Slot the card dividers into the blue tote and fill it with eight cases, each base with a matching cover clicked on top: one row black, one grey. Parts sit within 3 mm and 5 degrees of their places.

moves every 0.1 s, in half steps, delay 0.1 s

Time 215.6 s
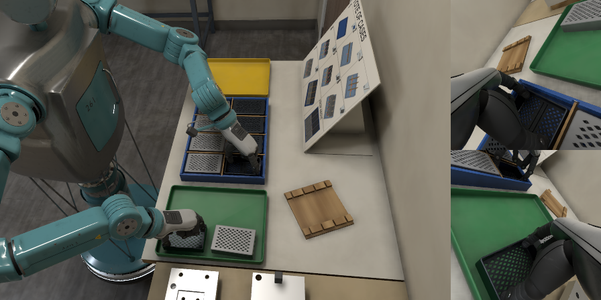C549 R458700353500600500594500533050t515498625i522590627m505536573e373635311 L495699405499600499416500554042t517495624i522411627m506464573e452656489

R500496500 Lt498495500i493504498
R500492500 Li494507499
R500478500 Lt500496500i498506500
R500464500 Lt500497500
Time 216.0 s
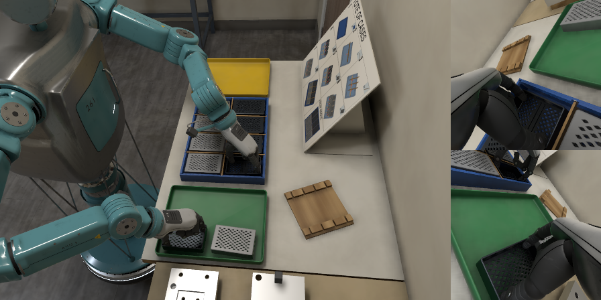C549 R458699353500600500594500533050t515498625i520590627m505536574e373634311 L495699405499600499416500554039t515491624i515416625m506457574e452656489

R500450500 Lt500493500i500506500m500499498
R500444500 L500498500t500499500i500502500m500499500
R500454500 L500492500t500501500i500499500
R501468502 L500480500i500498500
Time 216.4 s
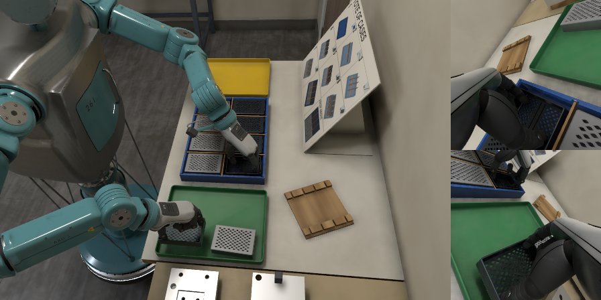C549 R458688353500600500594500533050t515498625i520590627m505536574e371631311 L495699405499600499416500554033t515486624i515420625m506456574e452656489

R500484500 L500462500
L500448500501500502500
L500450500
L500460500
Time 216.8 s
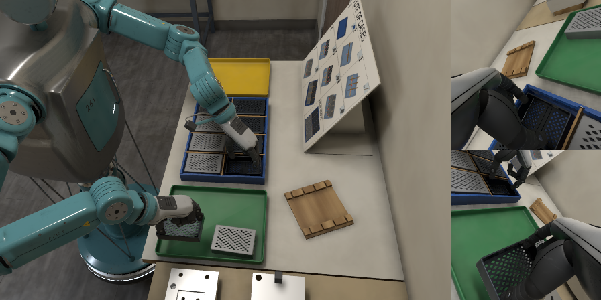C549 R457685353500600500594500533050t515498625i520590627m505536574e371631311 L495690405499600499416499554037t515489624i515418625m506456574e453651489

L500480500
L500492500
hold
hold
